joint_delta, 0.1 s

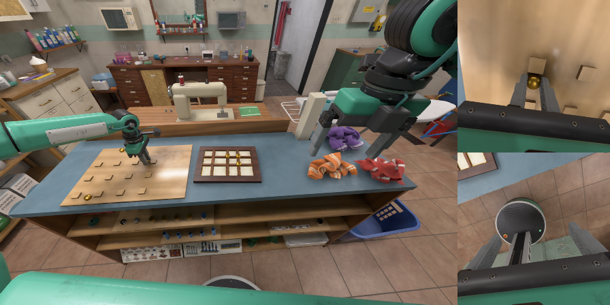R joints 120 54 -83 126 -56 104 -103, 385 -218 315, 0 0 -100, 0 -100 0, 110. L joints 103 60 -117 96 -85 74 -49, 593 411 25, 0 0 -100, -99 -14 0, 21. Torso joints 596. Base. Camera 137 6 531, 72 5 -69, 6 -100 0

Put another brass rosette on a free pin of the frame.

L520503512509509527504479 B500500500
